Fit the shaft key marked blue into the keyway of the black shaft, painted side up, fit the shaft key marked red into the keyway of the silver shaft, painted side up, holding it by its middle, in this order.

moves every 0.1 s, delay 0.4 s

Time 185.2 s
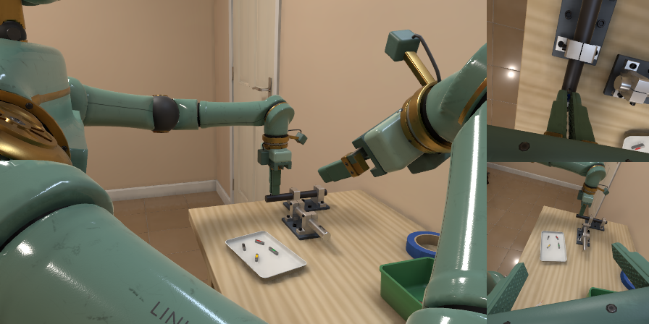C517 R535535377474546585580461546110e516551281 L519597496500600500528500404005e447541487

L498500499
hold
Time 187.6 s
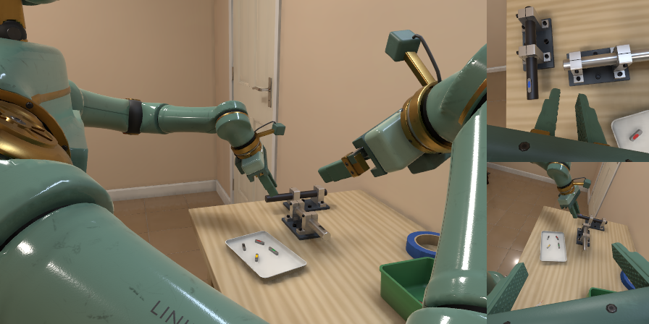C517 R535535377474546585580461546110e516551281 L517588474551582524496530405022e425543497

L486518469495516526500
L487525476495515525500
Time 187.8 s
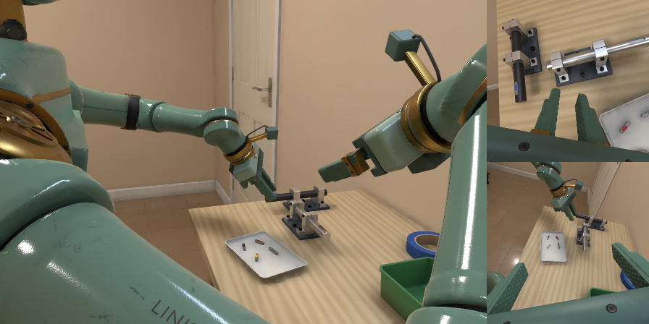C517 R535535377474546585580461546110e516551281 L515588466552583520484532407022e429539497

L491524485496513521500
L495519493497509515500
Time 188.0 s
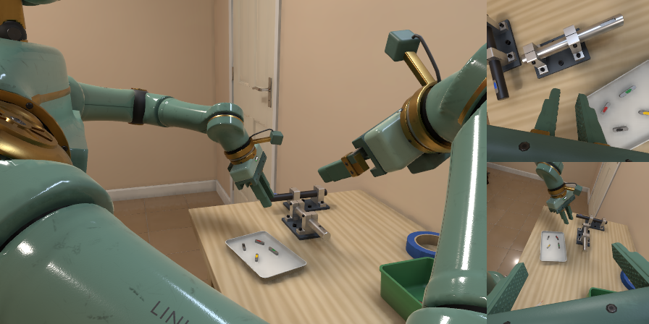C517 R535535377474546585580461546110e516551281 L512590458537592512467525409022e435537494

L497511498498505509500
hold
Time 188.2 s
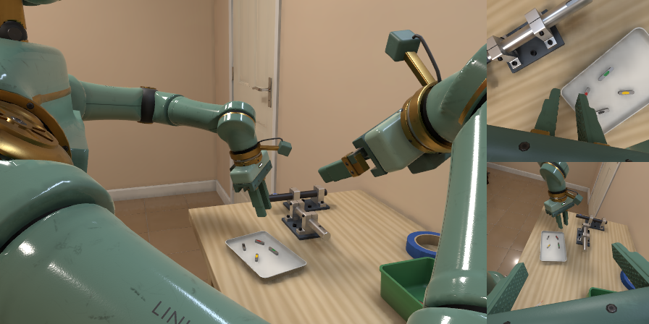C517 R535535377474546585580461546110e516551281 L509595451520598505453514413022e442537491

L499500500
hold
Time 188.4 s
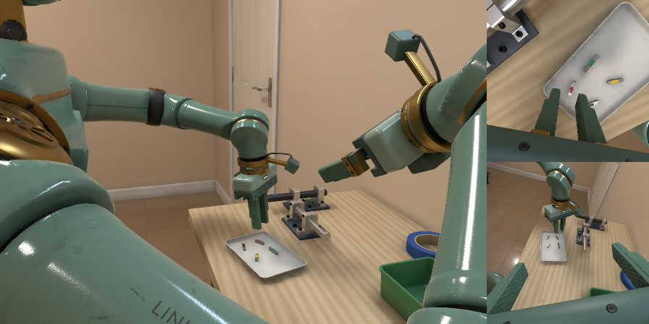C517 R535535377474546585580461546110e516551281 L508600449505600501444504417022e446538488

L500500500500500500491
L501505500
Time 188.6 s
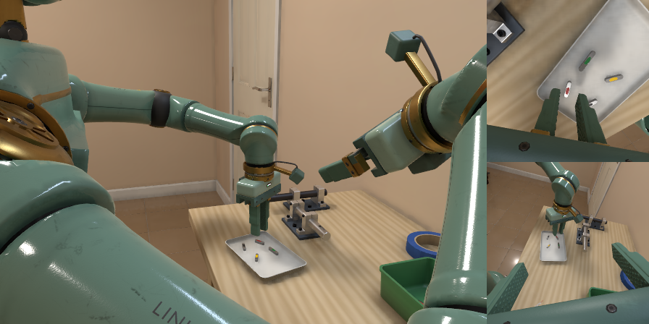C517 R535535377474546585580461546110e516551281 L507602448500600500441500419022e447538488

L501512499
L501513500
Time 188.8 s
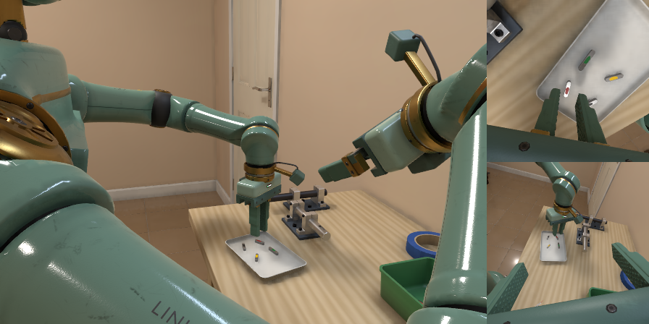C517 R535535377474546585580461546110e516551281 L507602448500600500441500419022e447538488

L500508500
L499505500
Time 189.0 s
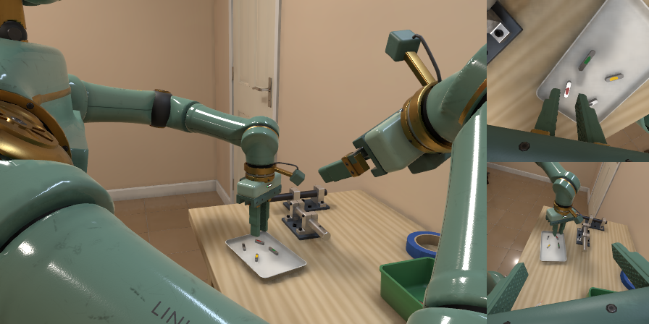C517 R535535377474546585580461546110e516551281 L508603448500600499441499419022e447538487

L500504500
L500502500
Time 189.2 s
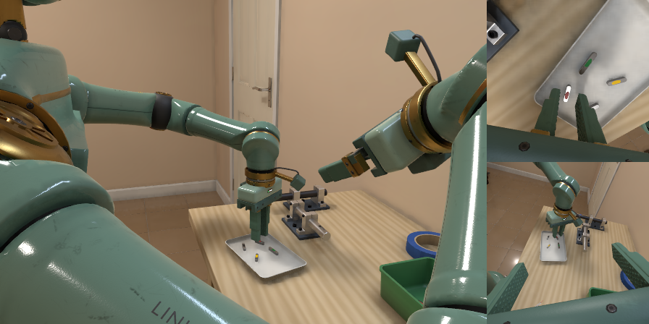C517 R535535377474546585580461546110e516551281 L508606448500600500441499419013e447540487

hold
hold
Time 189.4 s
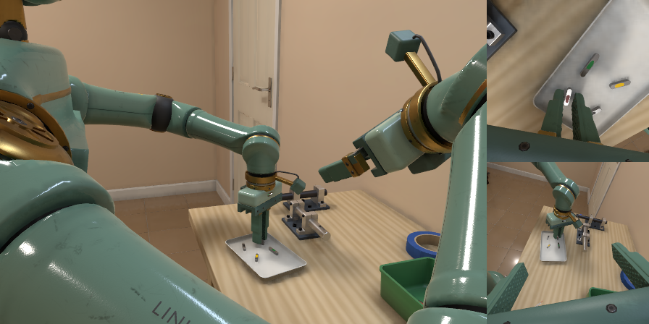C517 R535535377474546585580461546110e516551281 L508607448500600500441499419013e447541487

L500499500500500500487
hold
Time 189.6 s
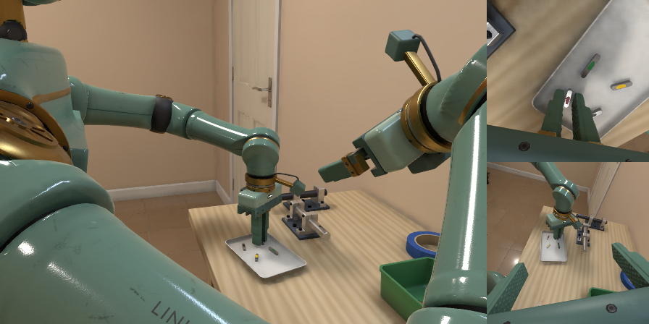C517 R535535377474546585580461546110e516551281 L508608448500600500441499419013e447541487

hold
hold
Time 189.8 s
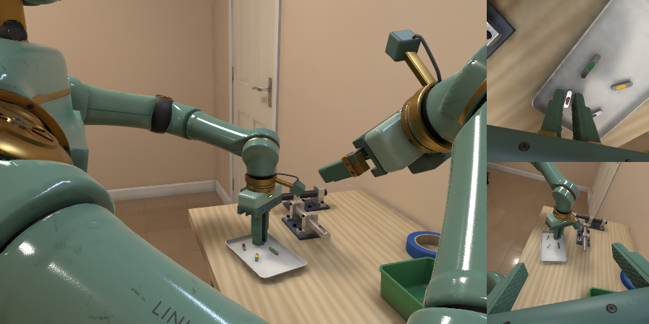C517 R535535377474546585580461546110e516551281 L508608448500600500441499419013e447541487

hold
hold
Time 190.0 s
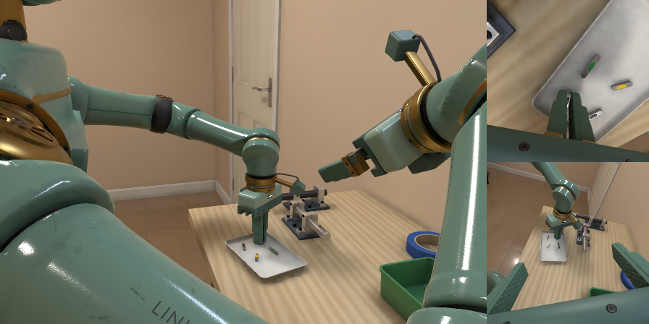C517 R535535377474546585580461546110e516551281 L508608448500600500441499419005e447541487

hold
hold
L499499499
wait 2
L499496500
L499492500500501500500
L500486500500503500500
L501479500500506500500
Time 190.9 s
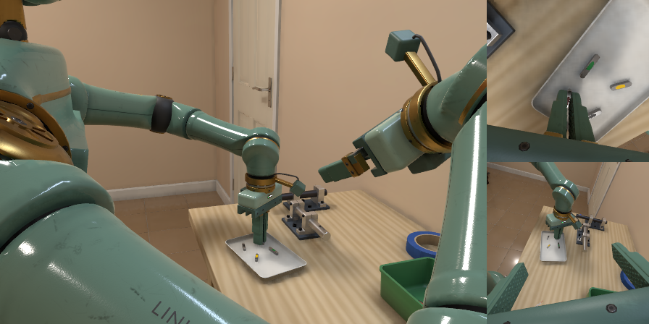C517 R535535377474546585580461546110e516551281 L508608448500600500441499419005e447541487

L506471500500512500500
L514466499500516500500
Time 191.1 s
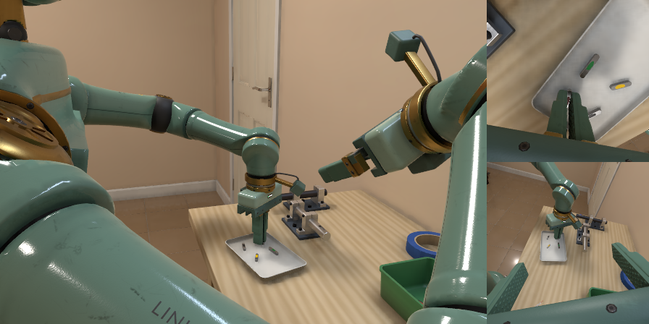C517 R535535377474546585580461546110e516551281 L508607448500600500441499419005e447540487

L528471497501518500500
L540480496501520500500
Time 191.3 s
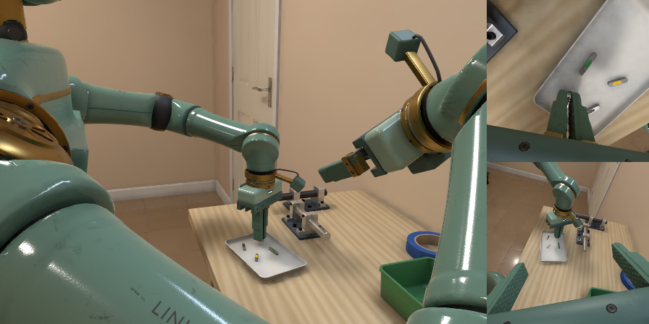C517 R535535377474546585580461546110e516551281 L508603448500600500439500421005e447537487

L546490497500520500500
L547497497500519499500
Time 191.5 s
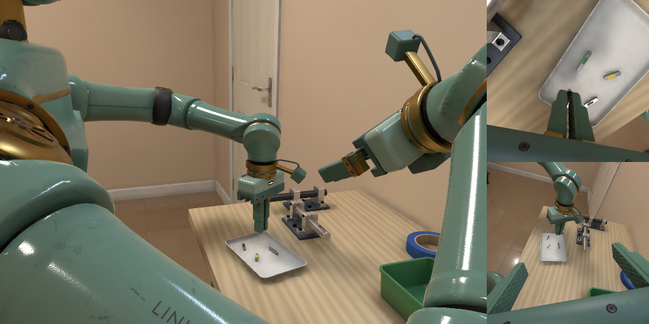C517 R535535377474546585580461546110e516551281 L510596448500600500431500428005e449532487

L542502497500517498500
L535504497500515498500
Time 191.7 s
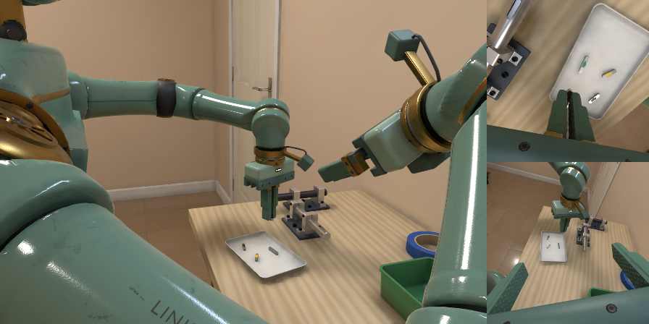C517 R535535377474546585580461546110e516551281 L517591448499600500421500439005e456528481

L524507498501511499500
L513509500501507499500
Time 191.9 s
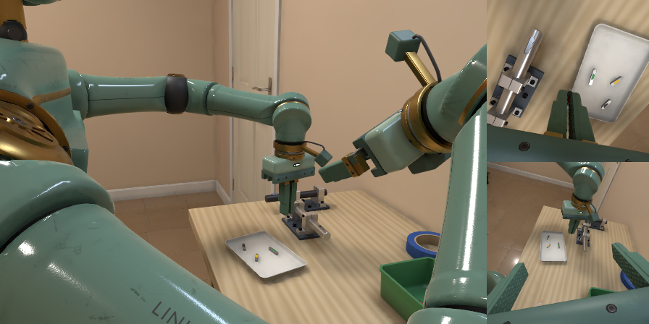C517 R535535377474546585580461546110e516551281 L528589447499600500413499452005e463527474

hold
L500502500
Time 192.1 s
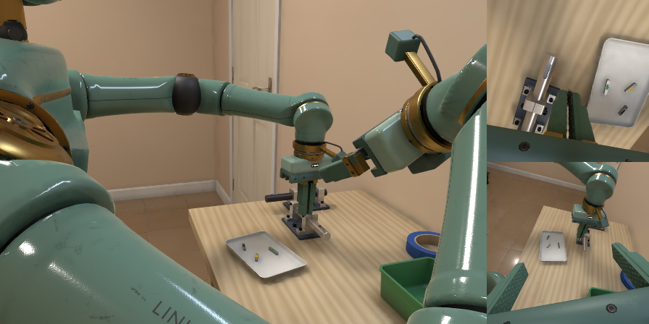C517 R535535377474546585580461546110e516551281 L536590446499600499407499463005e469527466

hold
hold
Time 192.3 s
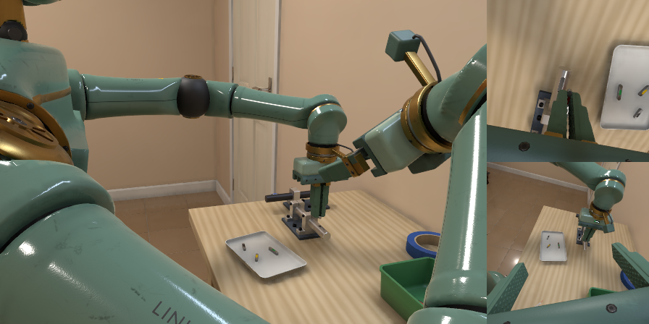C517 R535535377474546585580461546110e516551281 L541591446499600500405499470005e471528462

L501506500
L502512500500501500500
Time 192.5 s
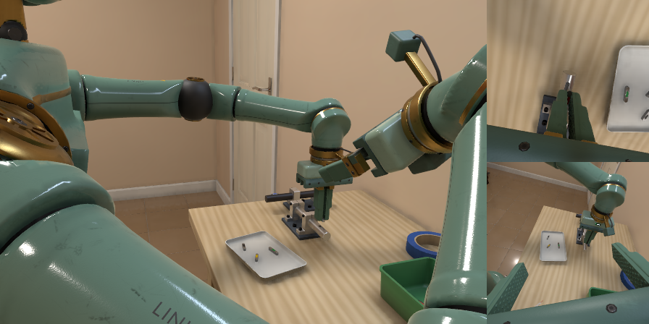C517 R535535377474546585580461546110e516551281 L541592446500600500404500472005e471529462

L501511500
L500506500
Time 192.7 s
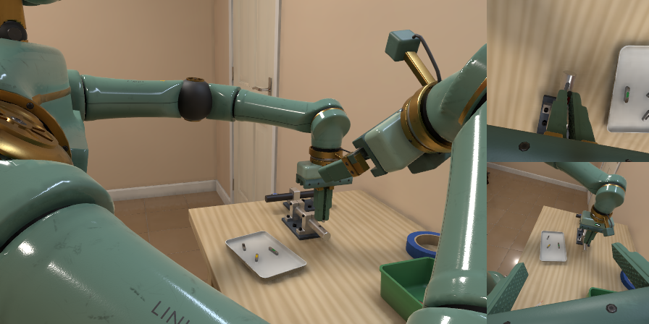C517 R535535377474546585580461546110e516551281 L542592446500600500404500471005e471529462

L499503500
L499502500
